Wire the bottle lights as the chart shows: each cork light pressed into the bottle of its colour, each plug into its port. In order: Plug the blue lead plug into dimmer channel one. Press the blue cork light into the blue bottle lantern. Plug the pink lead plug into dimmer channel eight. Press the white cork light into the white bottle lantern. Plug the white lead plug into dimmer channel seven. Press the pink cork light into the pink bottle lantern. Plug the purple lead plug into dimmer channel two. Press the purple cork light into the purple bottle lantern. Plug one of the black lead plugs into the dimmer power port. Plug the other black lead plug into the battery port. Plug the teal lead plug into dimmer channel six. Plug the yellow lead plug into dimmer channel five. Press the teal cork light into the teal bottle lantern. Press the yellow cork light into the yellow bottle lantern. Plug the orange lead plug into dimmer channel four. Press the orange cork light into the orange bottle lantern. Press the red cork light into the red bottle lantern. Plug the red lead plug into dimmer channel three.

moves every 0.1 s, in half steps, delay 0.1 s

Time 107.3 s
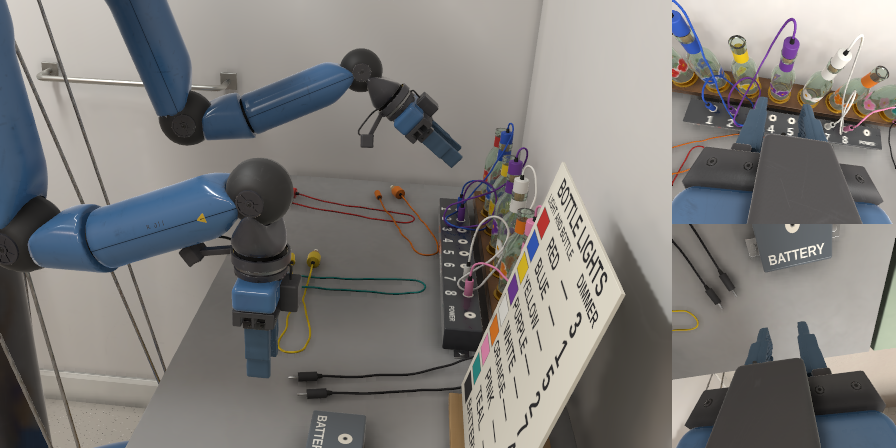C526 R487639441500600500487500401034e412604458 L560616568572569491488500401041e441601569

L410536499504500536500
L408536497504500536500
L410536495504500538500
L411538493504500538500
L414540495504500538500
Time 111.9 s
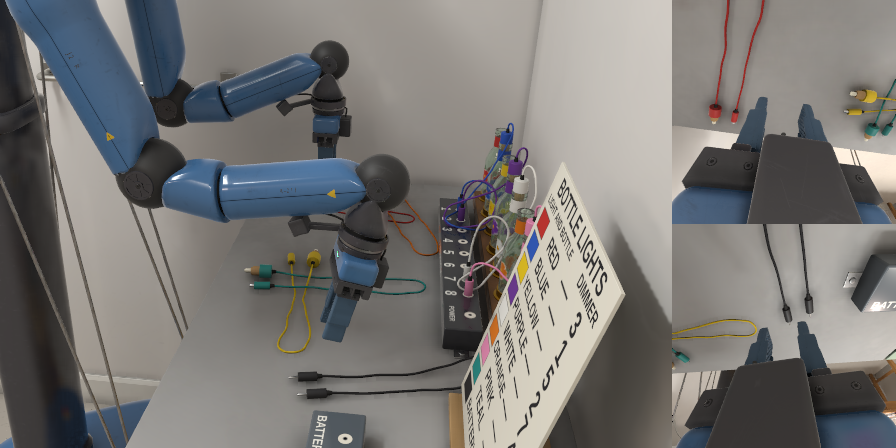C526 R509649474469595495509497400034e448594490 L506639603500600500488500401041e429604604

R518514495500494530500
R514510495500498532500
R508504498501498522500
R502502500501500510500
R498500500500500502500
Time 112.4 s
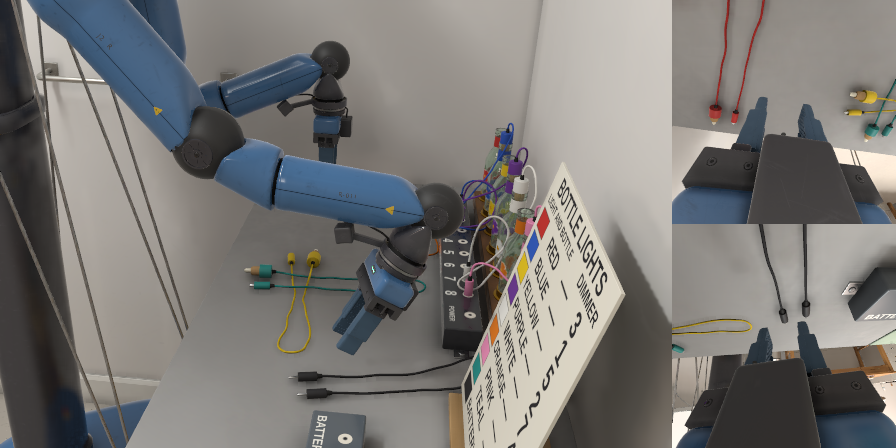C526 R512652473449586494512500401034e465582488 L506640603500600500488500401041e429604604

hold
hold
R490508501
R476520499500502502500
R460532498498502506500
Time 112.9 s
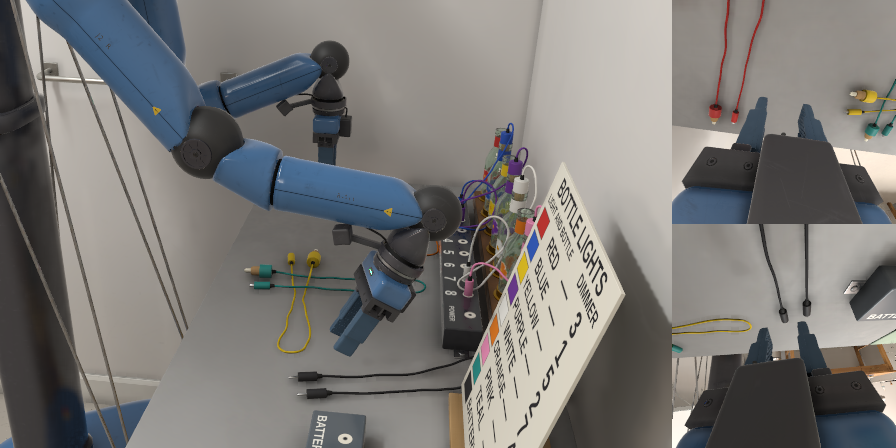C526 R509654473448585494512500401034e463584489 L506639603500600500488500401041e429604604

R452540497498502506500
R456544496498500506500
R470542498500500504500
R484534499500500504500
R494524498
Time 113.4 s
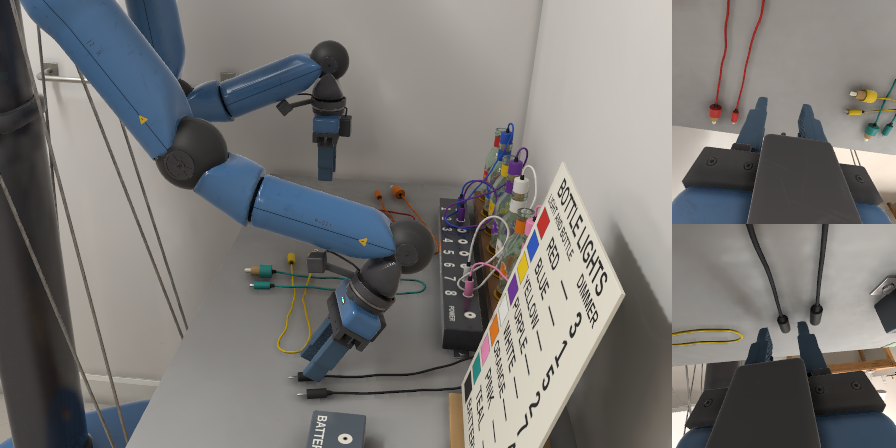C526 R500665472444582494511500401034e460587488 L506639603500600500488500401041e429604604

R500512500
hold
hold
R498500500500500500466
hold
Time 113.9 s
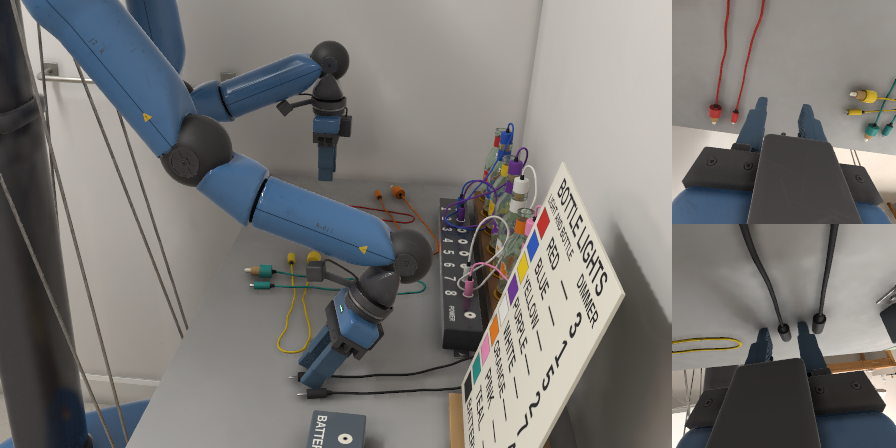C526 R500666472443582494511500401034e461586488 L506639603500600500488500401041e429604604

R500500500
hold
hold
hold
hold
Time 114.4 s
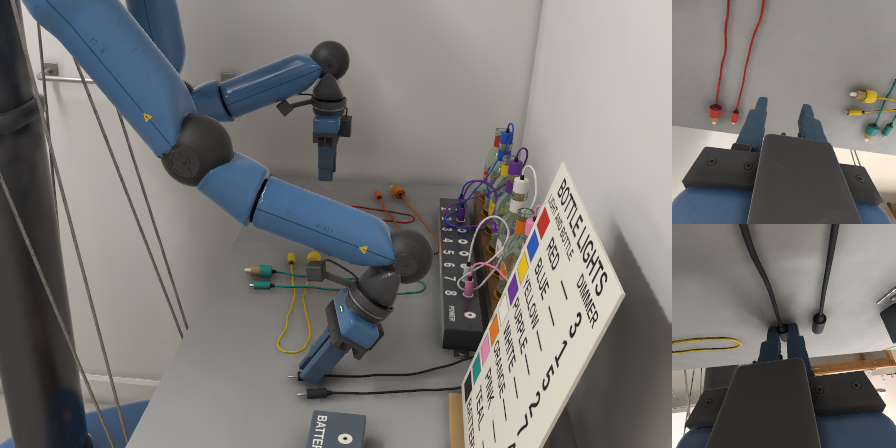C526 R500666472443582494511500401012e461586488 L506639603500600500488500401041e429604604

hold
R506476504500504494500
R512454507501510488500
R517446509501510476500
R523446511500510464500
R525444513500510460500
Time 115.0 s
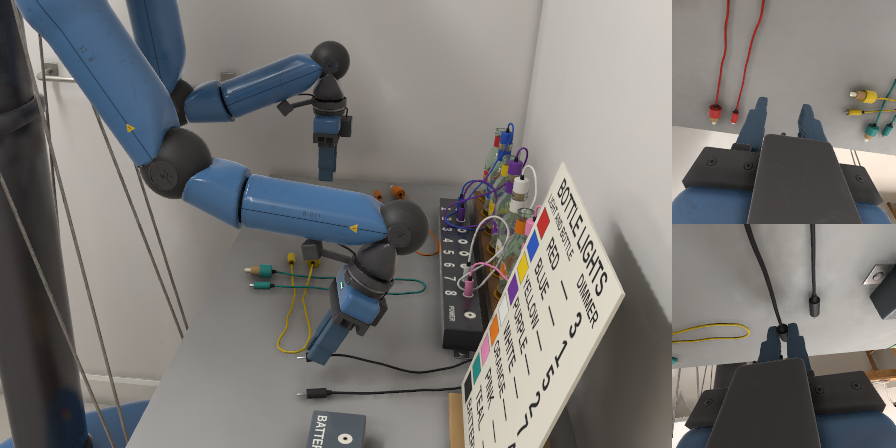C526 R504655474459591497504499400012e449593490 L506639603500600500488500401041e429604604

R533440520500510464500
R548440533502512468500
R565450547502510468500
R579466558502508464500
R583474560500506456500
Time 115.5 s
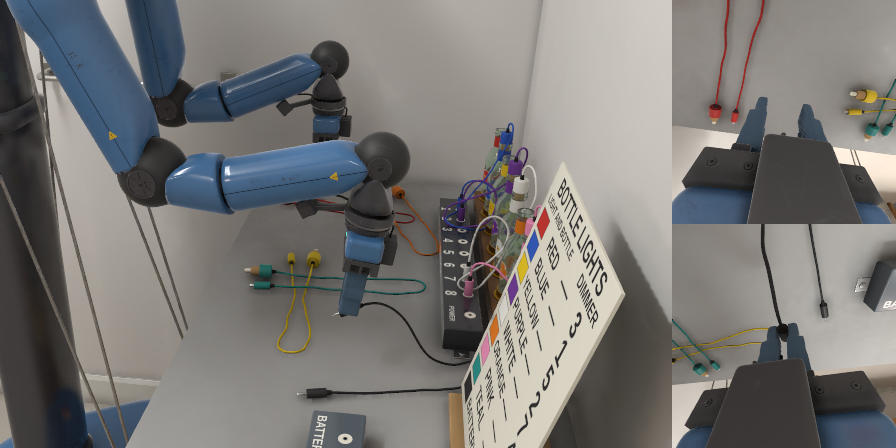C526 R519642484492600500494500400012e445596493 L506639603500600500488500401041e429604604

R581476558497504448500
R579476556497504444500
R581474556497504442500
R587478551495504442500
R593488547495504442500
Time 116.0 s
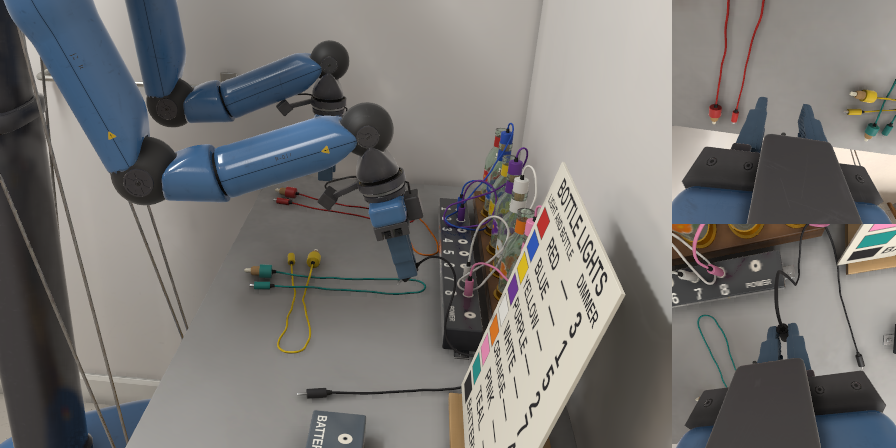C526 R542635500541591496490500401012e440598499 L506639603500600500488500401041e429604604

R592504533495502452500
R585522513496502466500
R568526500499500480500
R546524498499500488500
R524514497
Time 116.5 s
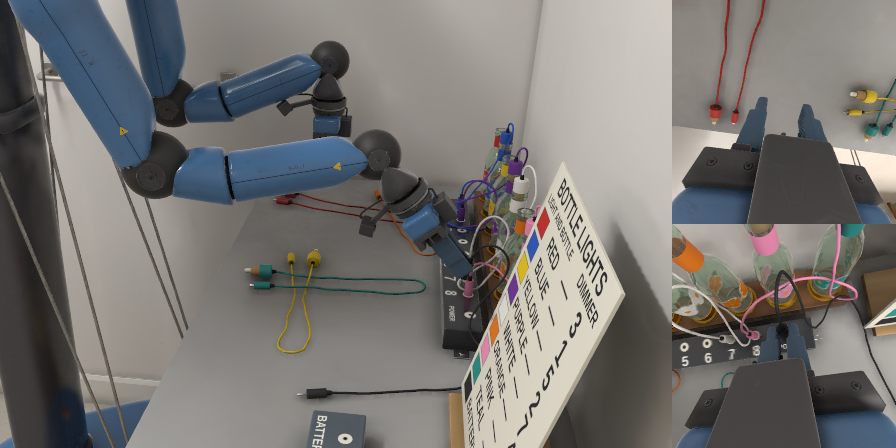C526 R562639504565576493488500401012e445596501 L506639603500600500488500401041e429604604

R508506498
hold
hold
hold
hold
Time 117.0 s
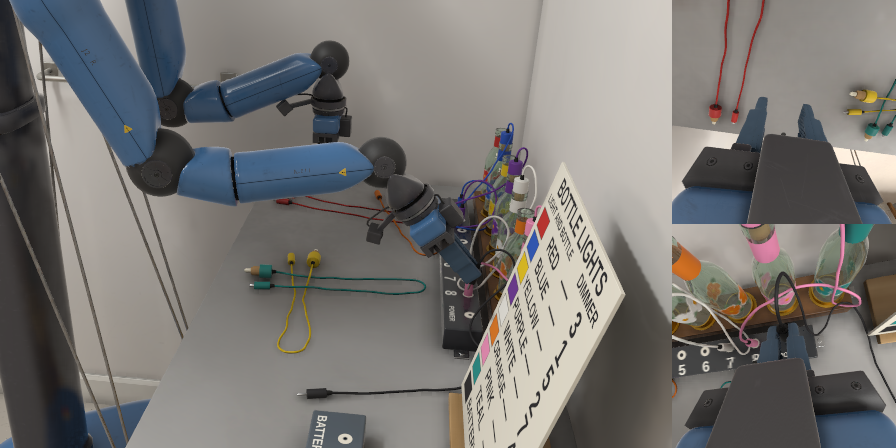C526 R564640504565575492488500401012e445595501 L506639603500600500488500401041e429604604

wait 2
R500516498497500488500
R502534498497500478500
R502540498497500474500
R502536500497500476500
R500530500497498484500
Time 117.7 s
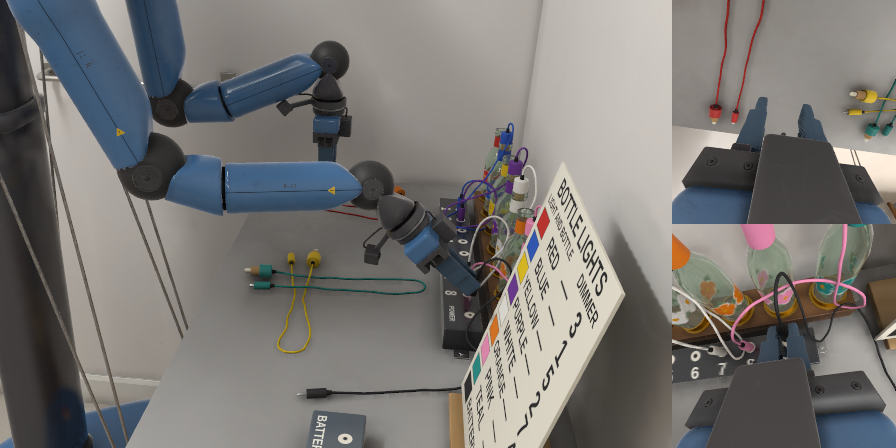C526 R564647503576564491488500401012e440598501 L506639603500600500488500401041e429604604

R498522500
R498516500500500500500
R498514500
R498512500
R498514498
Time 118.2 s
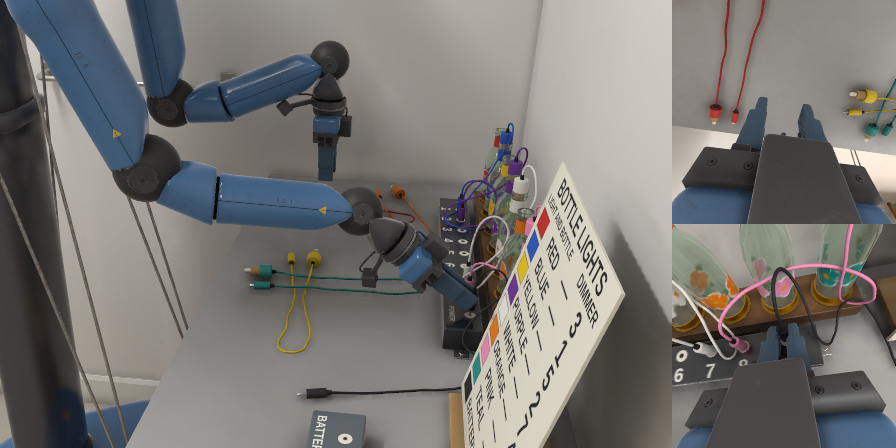C526 R564652503579560491489500401012e440598501 L506639603500600500488500401041e429604604

hold
hold
hold
R498510498500500504500
R496516498
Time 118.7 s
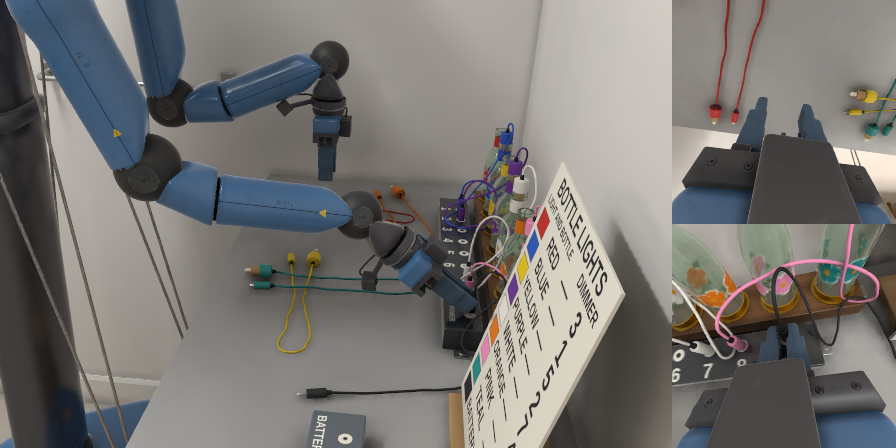C526 R564653503579560491489500401012e441597501 L506639603500600500488500401041e429604604

R496524498500500504500
R496528498500500506500
R494530498500502508500
R494532498
R496526498500500508500
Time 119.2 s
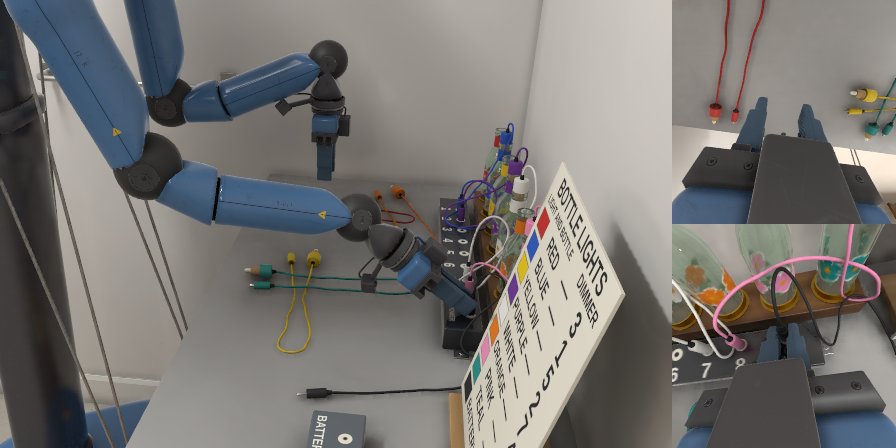C526 R564655503579560491488500401012e441597501 L505639603501600500488500401041e429604604

R496522498
R500512498500500504500
R502500498500500500500
R502496498
hold
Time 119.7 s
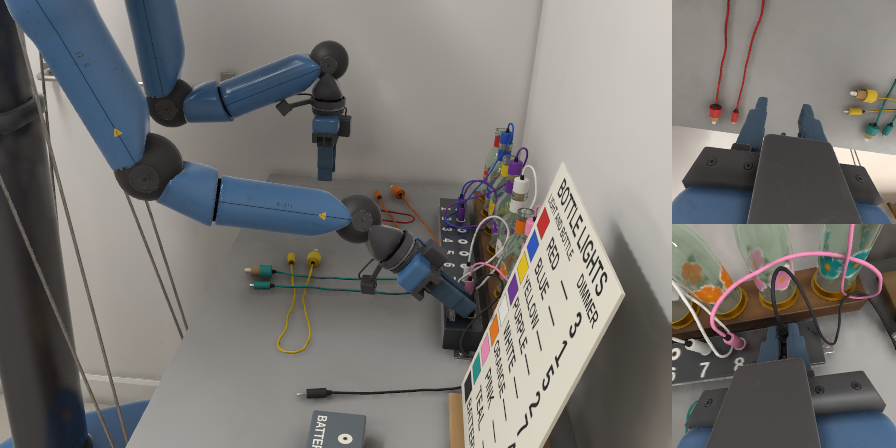C526 R564655503579561491489500401012e441598501 L506640603500600500488500401041e429604604

hold
R504496500500500498522
hold
hold
hold
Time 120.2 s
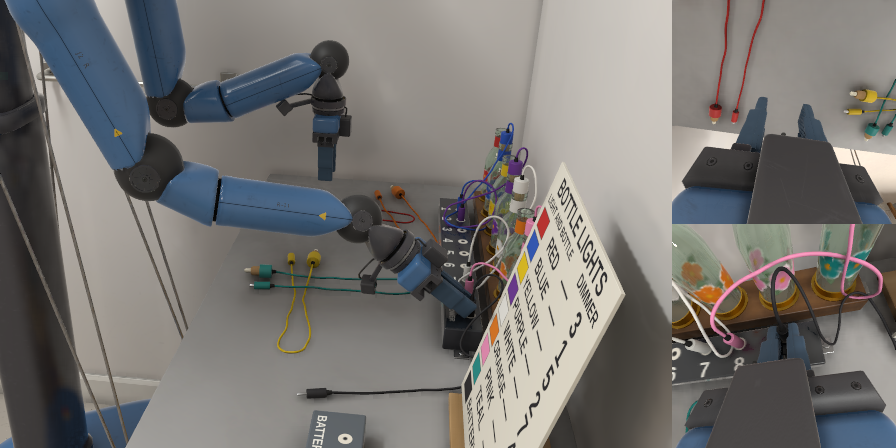C526 R564655503579561491489500401012e441597501 L506639603500600500488500401041e429604604

hold
hold
R494500500
R478488501
R458474504500500502500
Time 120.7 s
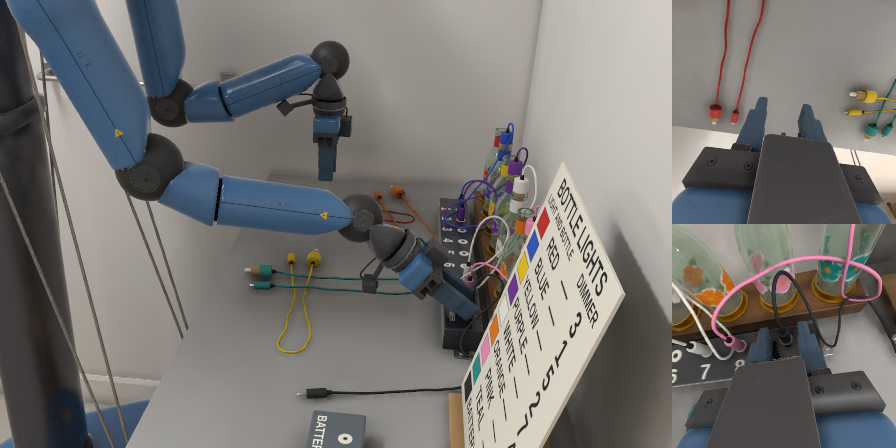C526 R564654503579560491489500401034e439598501 L506639603500600500488500401041e429604604

R434458508500500506500
R416450509501500514500
R406450509501500524500
R408454505504500532500
R419470486504496542500
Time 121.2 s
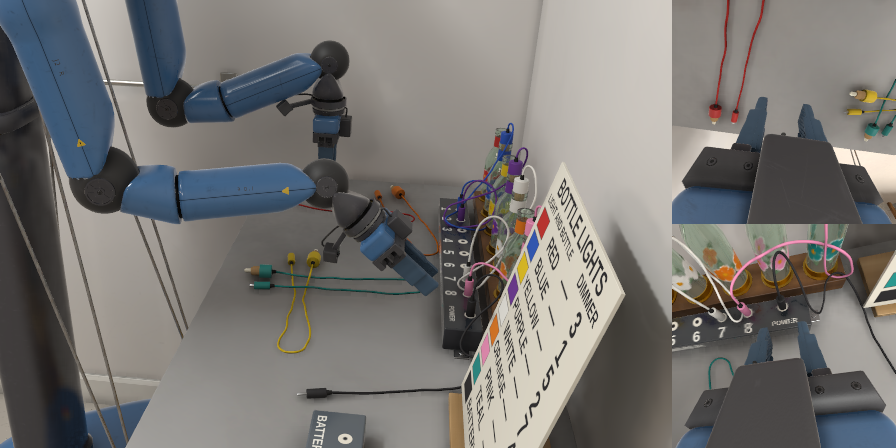C526 R542642505570571492489500401034e421603499 L506639603500600500488500401041e429604604

R434486467503492552500
R453502452503490556500
R467512442503488556500
R473516437503488556500
R472516435501488556500
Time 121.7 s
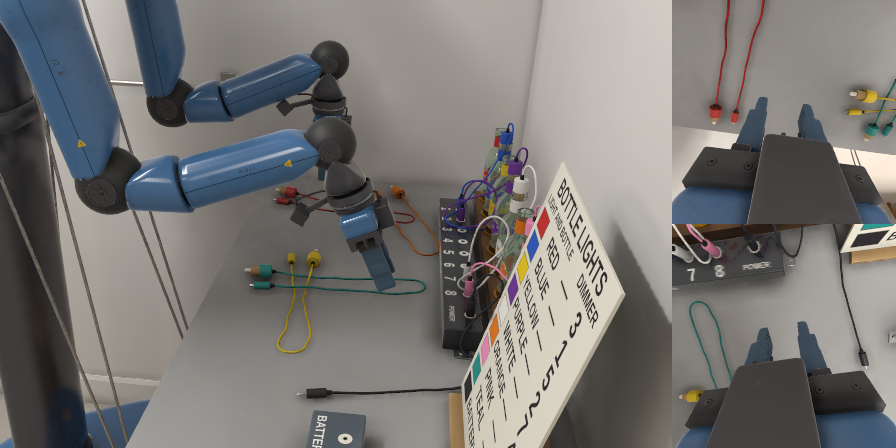C526 R528641494530595499498499400034e434600496 L506639603500600500488500401041e429604604

R472518435499488556500
R472522433497488554500
R474524433495486554500
R474524433495486554500
R477522439493490548500
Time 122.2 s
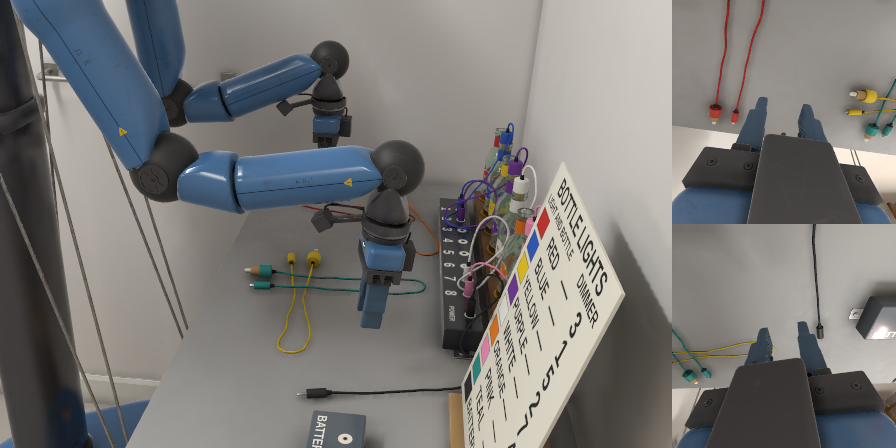C526 R520647476479598498510500401034e456589489 L506639603500600500488500401041e429604604

R479518447492490542500
R484512459494492532500
R489508473495496520500
R493504486499498510500
hold
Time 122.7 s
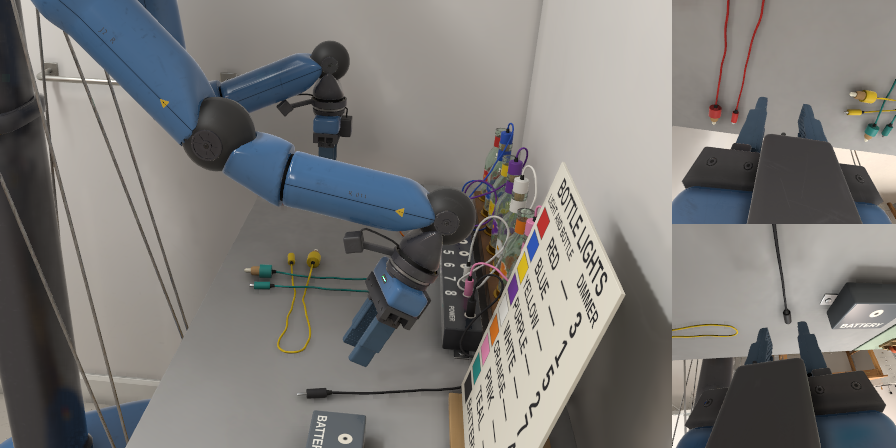C526 R516651465449586491517500401034e471577485 L506639603500600500488500401041e429604604

hold
hold
hold
hold
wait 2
R484510499498502502500
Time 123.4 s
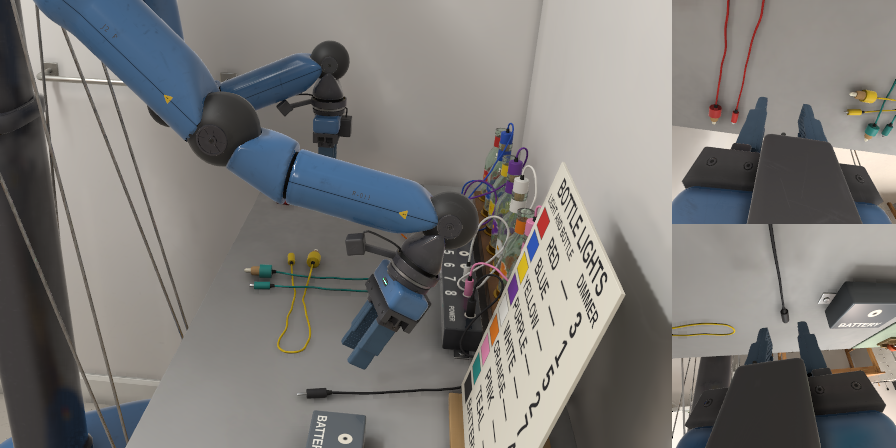C526 R516651465449586491517500402034e471577485 L506639603500600500488500401041e429604604

R468524496498504504500
R458536492498504506500
R455542490500504506500
R462544492500504506500
R476542495498504504500
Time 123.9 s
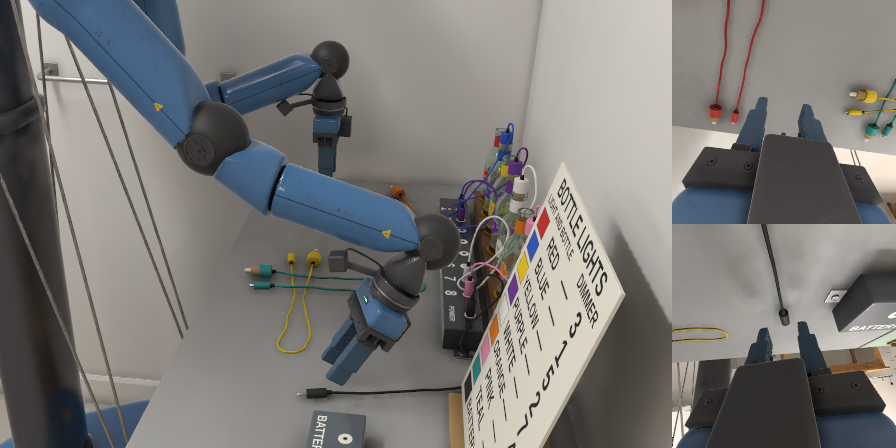C526 R506660463445583492514500401034e466581484 L506639603500600500488500401041e429604604

R488530497498502504500
R496518498
hold
hold
hold
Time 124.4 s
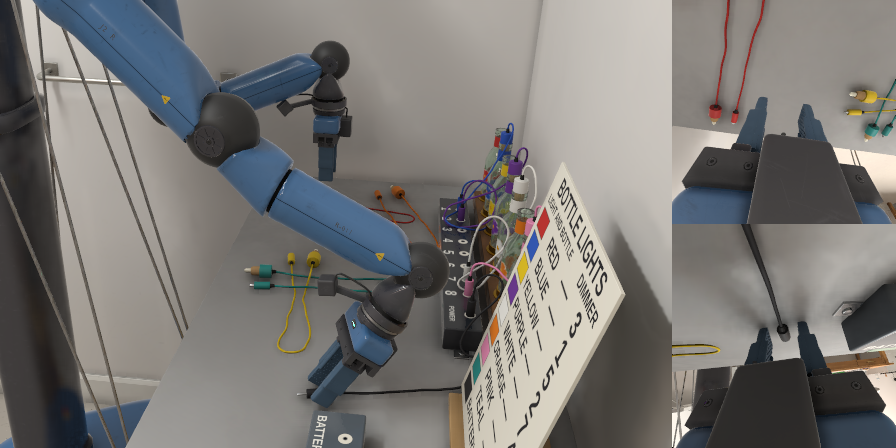C526 R504666462443582492513499401034e470577483 L506639603500600500488500401041e429604604

hold
R500500500500500500466
hold
R500500500
hold
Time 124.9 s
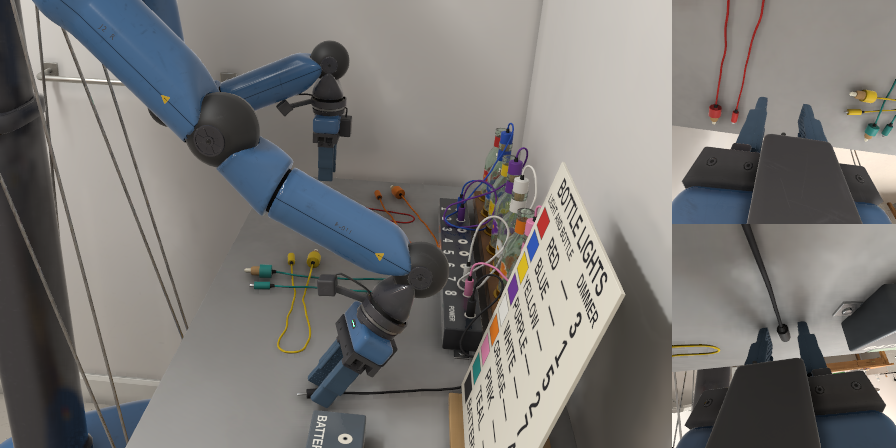C526 R504666462443582492513499401023e470576483 L506639603500600500488500401041e429604604

hold
hold
hold
hold
R502482500502504496500
R502464498502506492500
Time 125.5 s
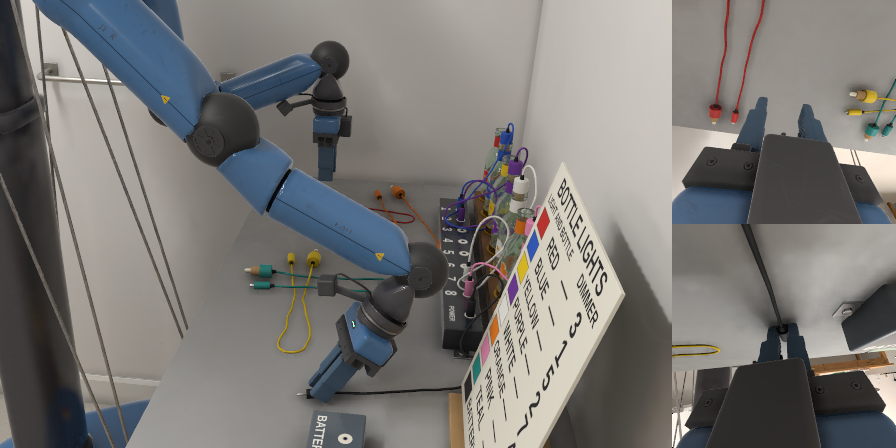C526 R504665462444583493511500401012e468579483 L506639603500600500488500401041e429604604

R500456494499506486500
R502452492499508478500
R502452492499508474500
R504452492499508474500
R503450486500510470500
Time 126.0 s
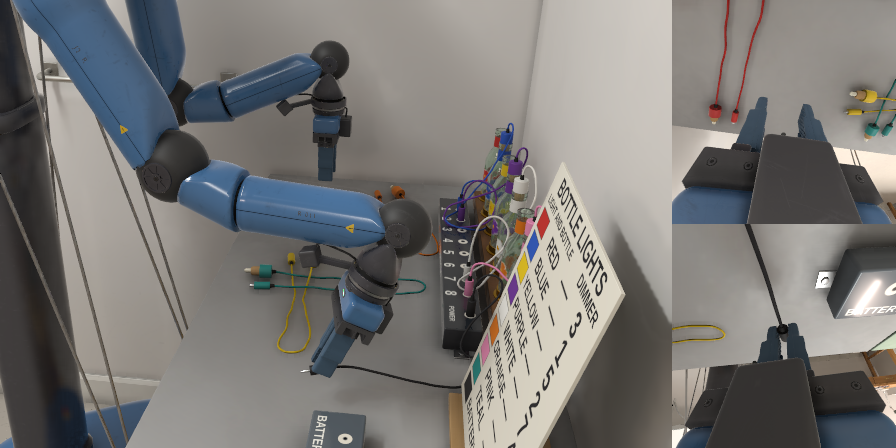C526 R505652460462592496504497400012e450592485 L506639603500600500488500401041e429604604

R501448478504510464500
R494452462504510460500
R487462447502510458500
R485472443500508454500
R487476447499506450500
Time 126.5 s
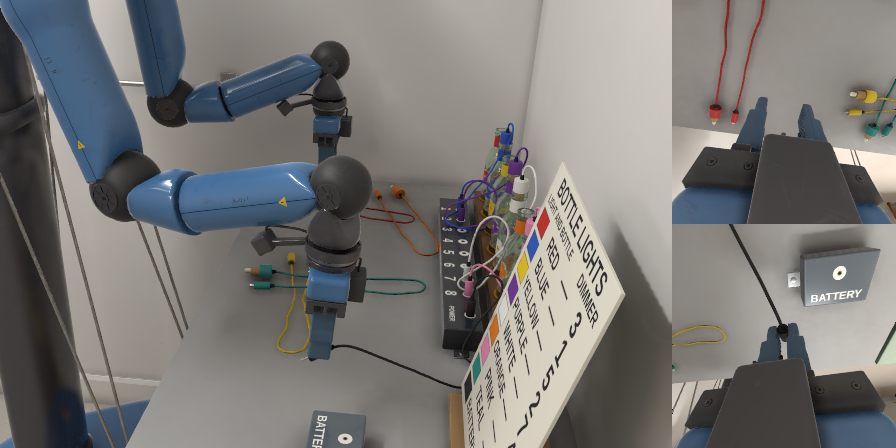C526 R503640449500600500494500400012e433599484 L506639603500600500488500401041e429604604

R491476448497504448500
R493474448495504446500
R497478450495506446500
R507484452495506446500
R528498458493504452500
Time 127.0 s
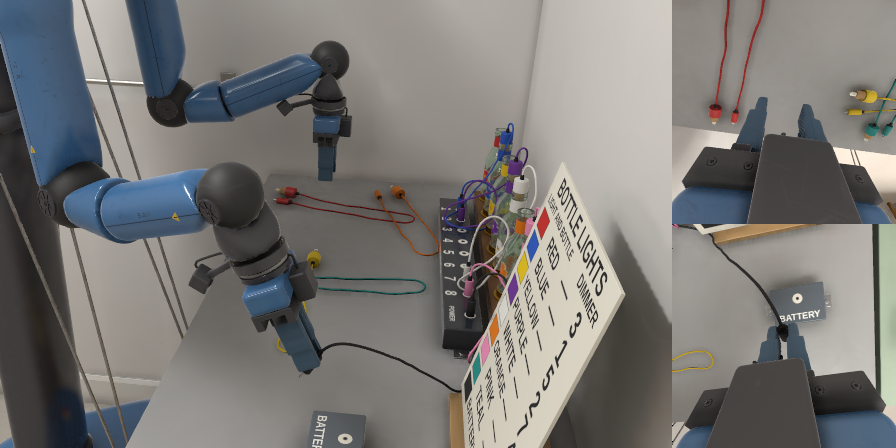C526 R502634435549587495490500401012e416603489 L506639603500600500488500401041e429604604

R552518469494502464500
R557528481497502478500
R548526491499502488500
R528518498500500494500
R510506501
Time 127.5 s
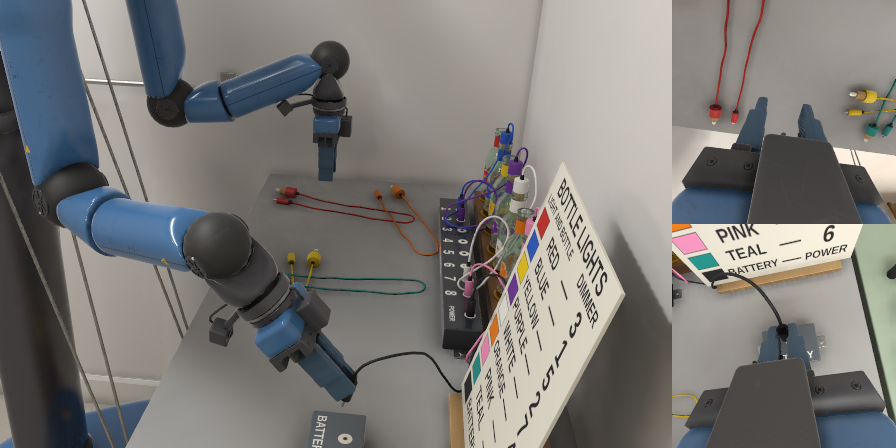C526 R514640430565576492488500401012e417603489 L506639603500600500488500401041e429604604

hold
hold
hold
R500502500500500498500
R498518500499500488500
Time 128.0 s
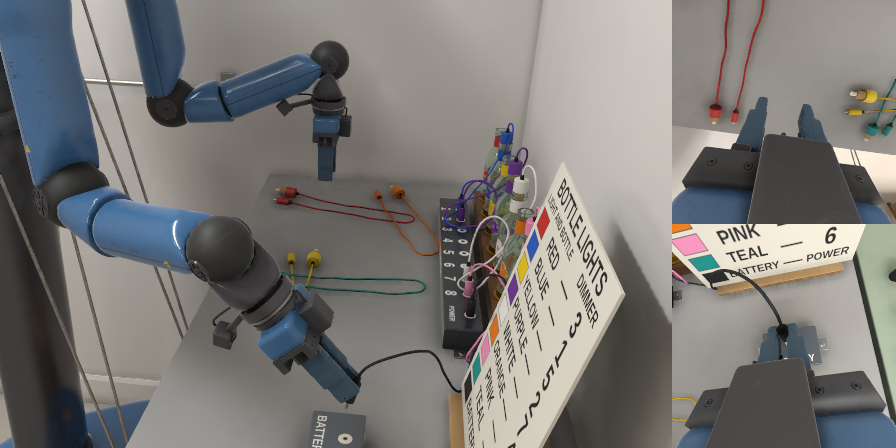C526 R514640430566575492488500401012e417603489 L506639603500600500488500401041e429604604

R496534500497500478500
R492538498496500472500
R492534498497500474500
R494528498497500484500
R498520500
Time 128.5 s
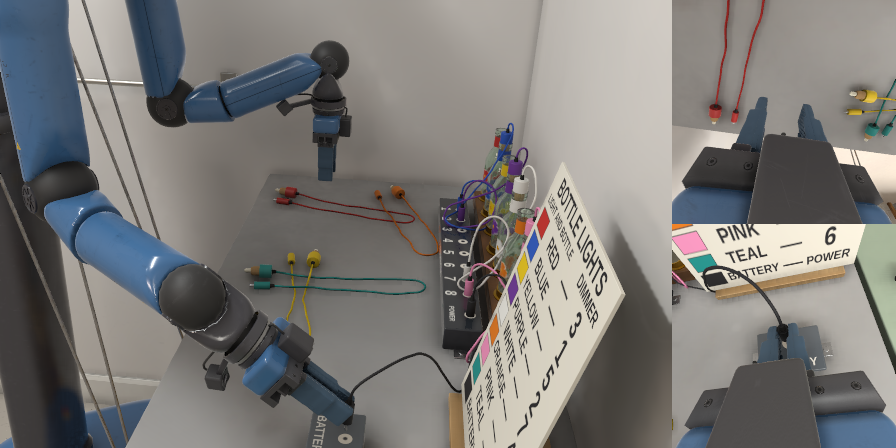C526 R513649430580560491489499401012e411604493 L506639603500600500488500401041e429604604

R500518502
R500514502500500502500
R498510500
R498512500
hold
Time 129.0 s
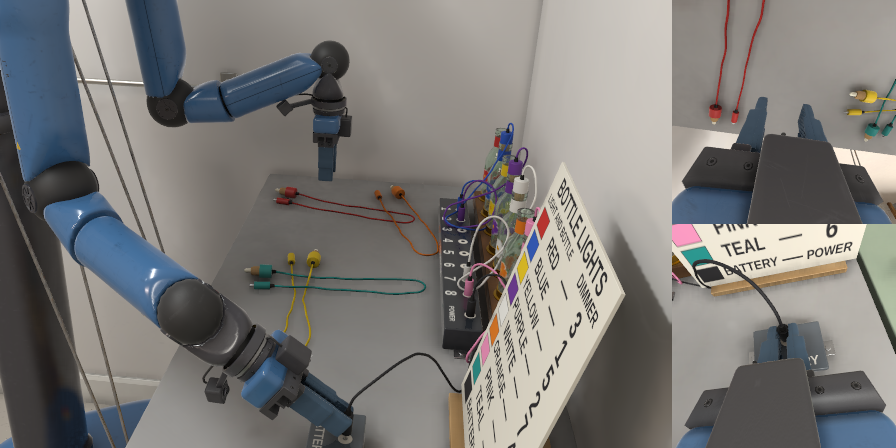C526 R513652430580560490489499401012e412604493 L506639603500600500488500401041e429604604

hold
hold
hold
R498508500
R498514502500500504500
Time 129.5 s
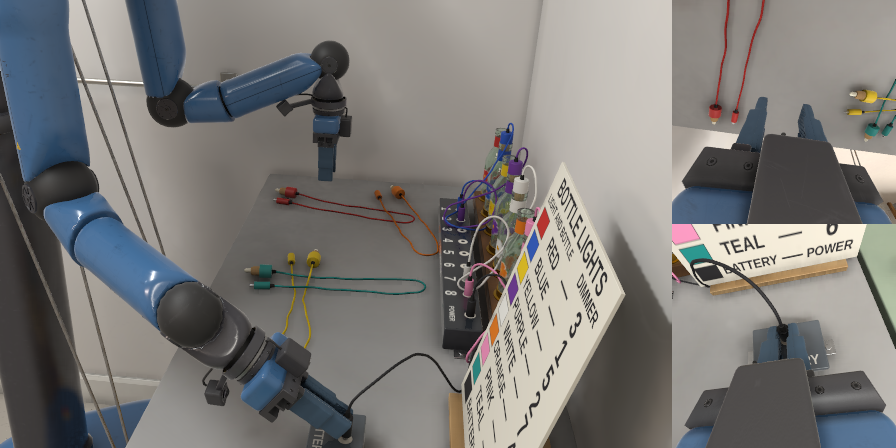C526 R513653430580560490489499401012e412604493 L506639603500600500488500401041e429604604

R498520502502500506500
R498524502502500506500
R496528502
R496528502
R498522502
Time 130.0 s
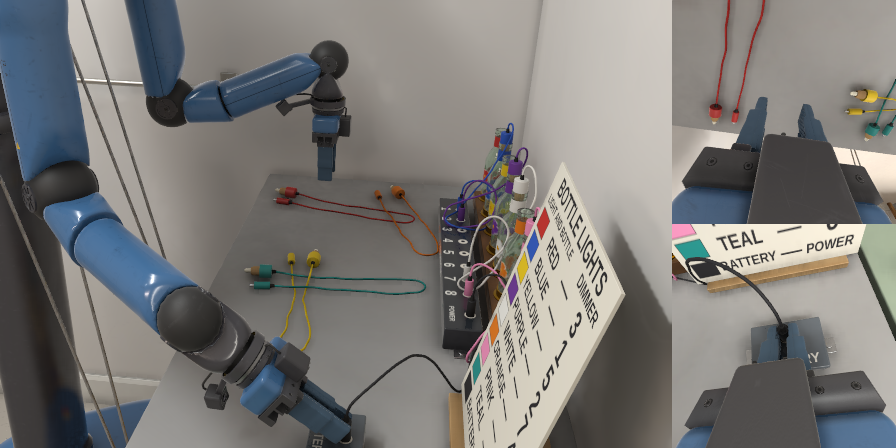C526 R512655430580560490488499401012e412604492 L505639603500600500488500401041e429604604

R498520502
R502510502502500504500
R504498500502500502500
R504496500
hold
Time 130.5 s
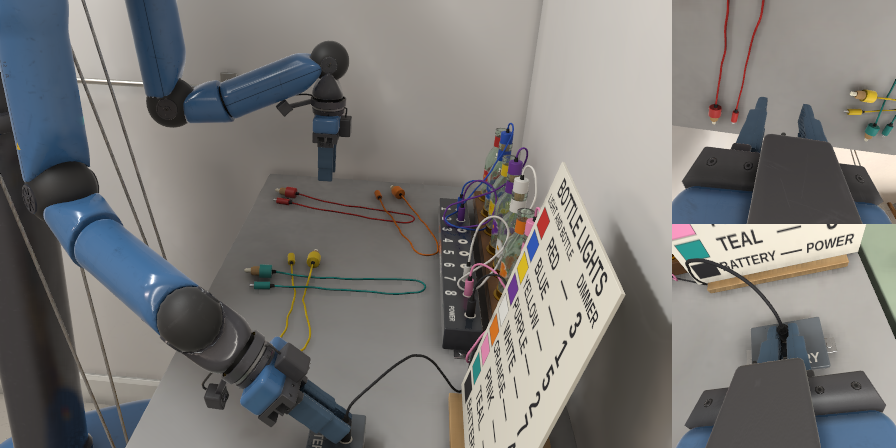C526 R512655430579561491488500401012e412604493 L506639602500600500488500401041e429604604

R502496500498500498500
hold
hold
R500500500500500500500
hold
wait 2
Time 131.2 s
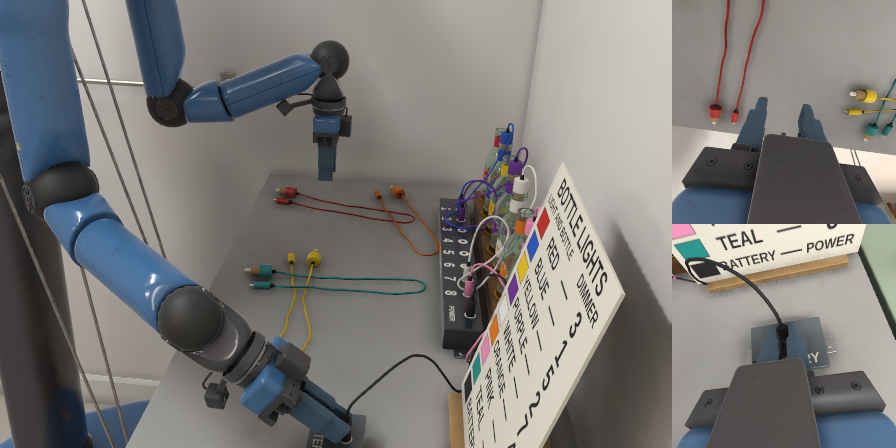C526 R512655430579560490488499401012e412604493 L506639603500600500488500401041e429604604

R500500500500500500518 L495502474500498500493
L491506446500496502500
L488508425500496502500
L485508411500496502500
L483510407500494504500
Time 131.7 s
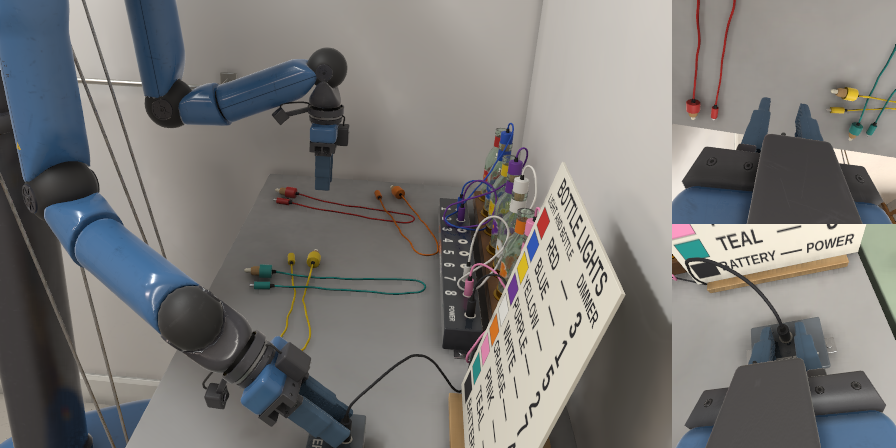C526 R512655430579560490488499401030e412604493 L503641587499600501491501400034e428604603

R496496500 L483512407498494506500
R478482503 L481514407499494512500
R454466506 L479516407497494518500
R432454510502498506500 L481518411495494520500
R416450511503498514500 L481520415493492520500
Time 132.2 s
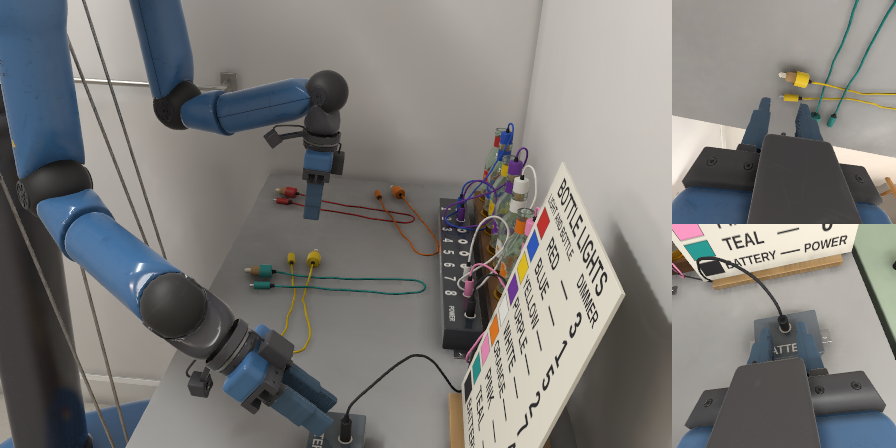C526 R503648431578562491489500401030e406604498 L498645561487599500497499400034e435602597

R413452513503500524500 L480520421491492523500
R419458520504500530500 L480518425491494527500
R440468533504500534500 L484516433496494528500
R465482548504500538500 L487514441497496526500
R487494563504500538500 L487512453497498524500
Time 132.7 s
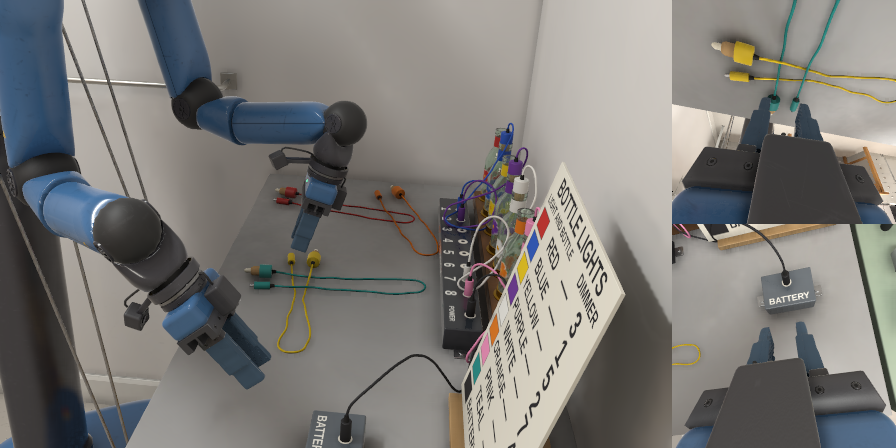C526 R484638439558581493488500401030e401604505 L493650542464593494503495400034e446599588

R504498574504500536500 L490508464499498520500
R512502579504500536500 L495504480
R514502581506500536500 L498500494
R515504583506500536500
R516504581506500536500 L500500500500500502500
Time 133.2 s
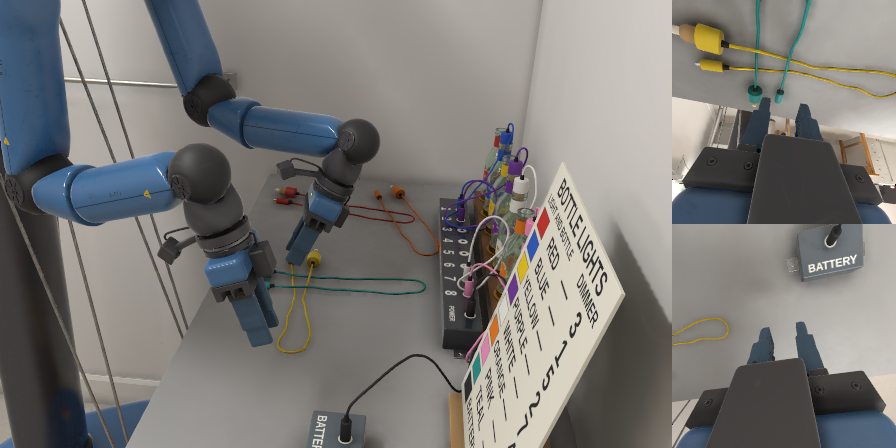C526 R487638461527596496488499401030e404604499 L491652537456589494505495400034e451597585

R516504575506500534500 L500500500
R514504567504500530500
R511504555503500524500
R506502542503500518500
R503500522503500510500
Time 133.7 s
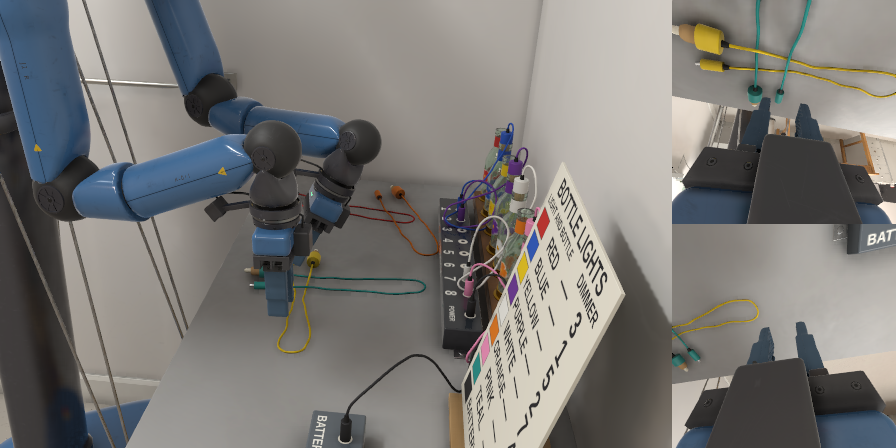C526 R490639477502600499488499401030e415604496 L491652537455589494505495400034e451596584

hold
hold
hold
hold
hold
hold
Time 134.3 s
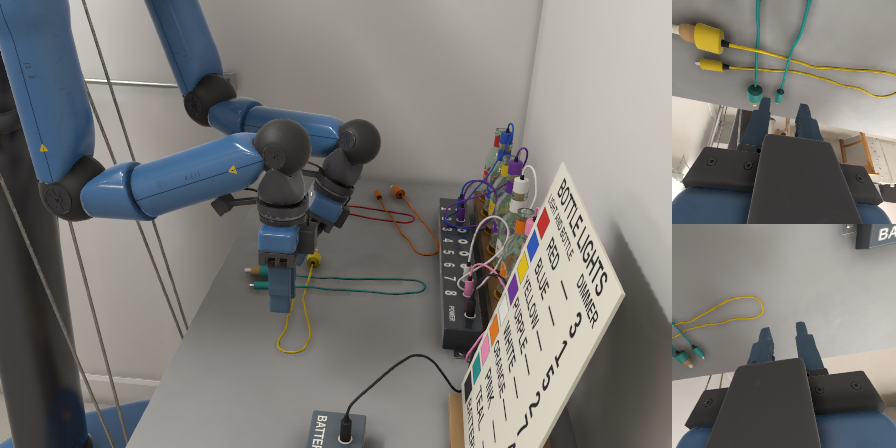C526 R491639478500600499488499401030e416604496 L491652537455589494505495400034e451596584

hold
L484512501504500504495
L466524502508502508500
L452534501507504512500
L448540499503504516500
L458544500501502514500
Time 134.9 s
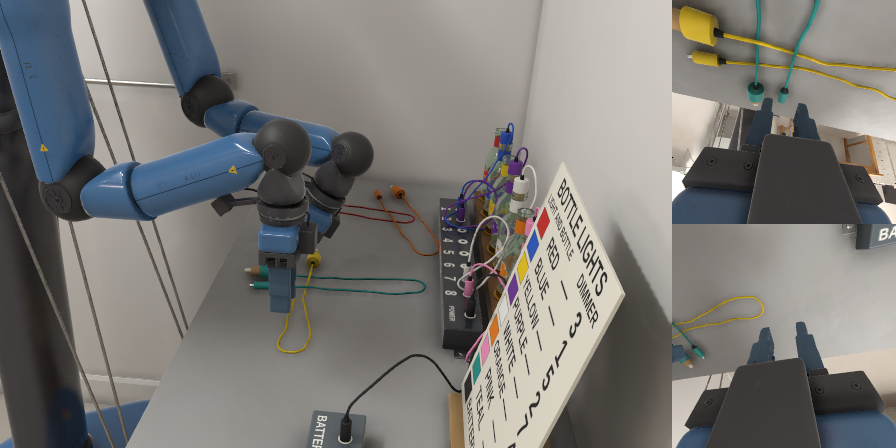C526 R491639478500600499488499401030e416604496 L483658537448586499503500400029e449597584

L472542500499500510500
L486530499498500506500
L496518500
hold
hold
